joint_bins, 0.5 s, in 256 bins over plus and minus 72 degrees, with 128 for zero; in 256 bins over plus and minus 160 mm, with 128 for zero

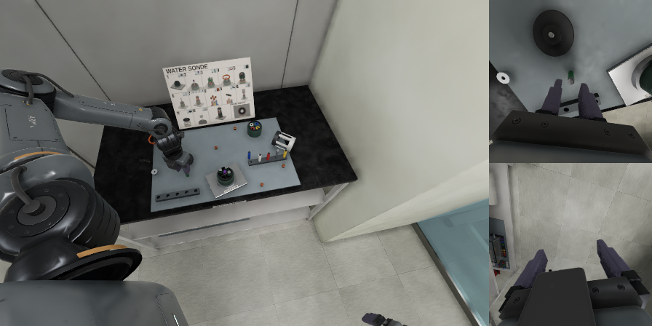R joints 4 1 7 96 1 -100 -8, 455 -300 837, 0 0 -100, 0 -100 0, 94. L joints 81 99 -123 108 -49 -10 -50, 223 551 861, 0 -1 -100, 58 -81 0, 32. Torso joints 505. Base. Head 55 59. Camera 199 55 1622, 29 42 -86, 82 -58 0

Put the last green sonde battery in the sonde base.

128 128 128 128 128 128 128 255 124 122 123 123 137 129 129 87 128 128 128 128 128 128
